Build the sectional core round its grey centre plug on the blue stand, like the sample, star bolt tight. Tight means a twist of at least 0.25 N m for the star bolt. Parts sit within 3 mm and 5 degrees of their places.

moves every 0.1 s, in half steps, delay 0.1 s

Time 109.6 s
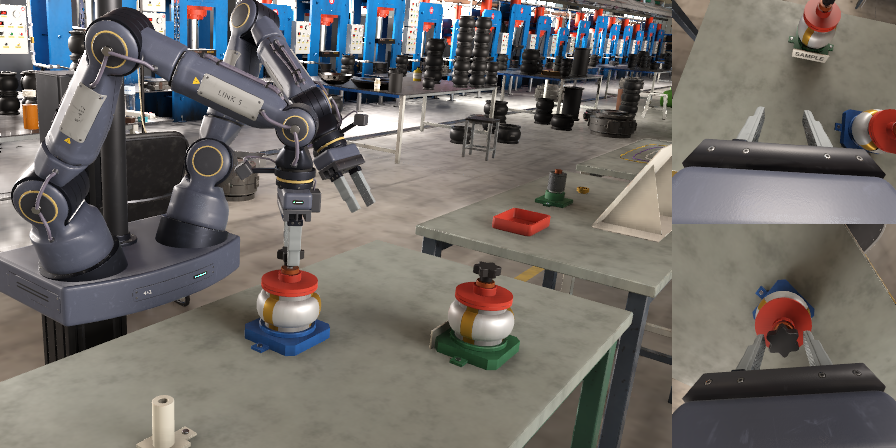C517 R488600533500600500480500598055e415512534 L522589586551580469449500414054e455503662

R496500499500378498500
R498498500500380498500
R498498500500376500500
R498498500500376500500
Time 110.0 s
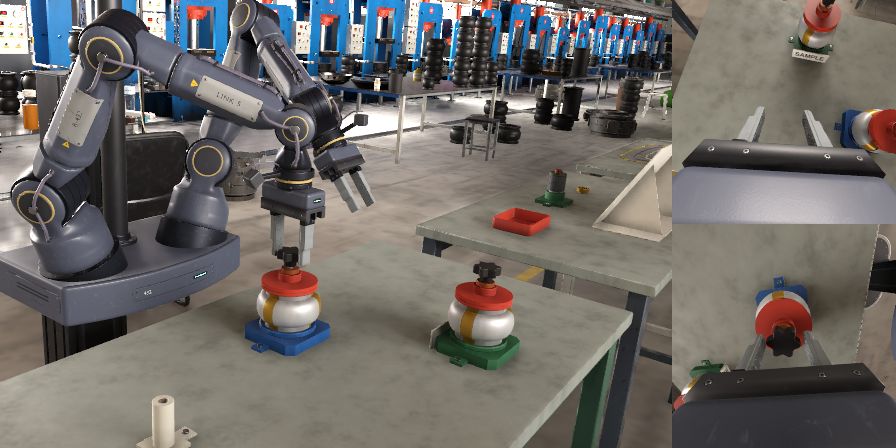C517 R488600533500600500418500557055e414513530 L522589586551580469448500414054e455503662

R498500500500378500500e499516465
R498498500500376500500
R498500500500378500500
R498498502500378500500
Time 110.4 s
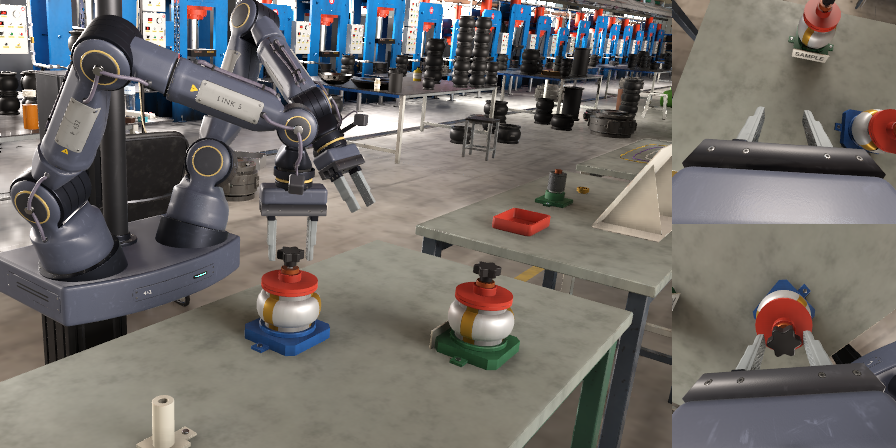C517 R488600533500600500405500470055e414516523 L522589586551580469448500414054e455503662

R496500501500376500500
R498500500500378500500e502520468
R498500500500378500500
R498498500500378500500
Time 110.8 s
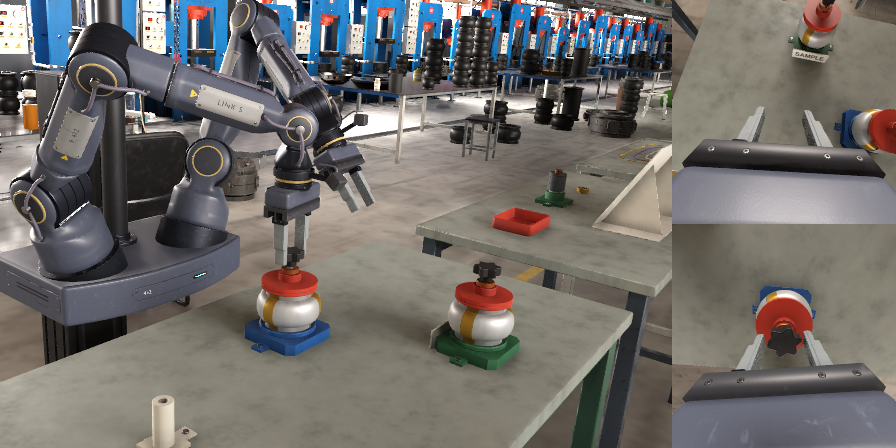C517 R488600533500600500464500407055e414519517 L522589586551580469449500414054e455503662

R498498502500378500500
R498498502500376500500
R498498500500378500500e503526472
R496500499500378500500
